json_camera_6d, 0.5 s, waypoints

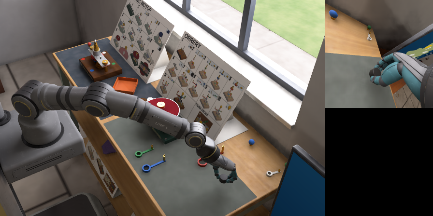R 207 236 1228, 0 75 66, 96 19 -22, 20, tips 13 23 104, 19 56 105, 5 55 105. Base. Camera 1043, 0 -75 -66
{"arm": {"position": [0.207, 0.236, 1.228], "rotation": [0.289, -0.636, 0.715, 0.957, 0.191, -0.217], "gripper": 0.020, "thumb": [0.013, 0.023, 0.104], "index": [0.019, 0.056, 0.105], "middle": [0.005, 0.055, 0.105]}, "base": [0.000, 0.000, 0.000]}

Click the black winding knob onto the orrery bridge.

{"arm": {"position": [0.096, 0.073, 1.288], "rotation": [0.101, -0.663, 0.742, 0.995, 0.068, -0.075], "gripper": 0.006, "thumb": [0.013, 0.039, 0.099], "index": [0.019, 0.049, 0.103], "middle": [0.004, 0.046, 0.102]}, "base": [0.000, 0.000, 0.000]}
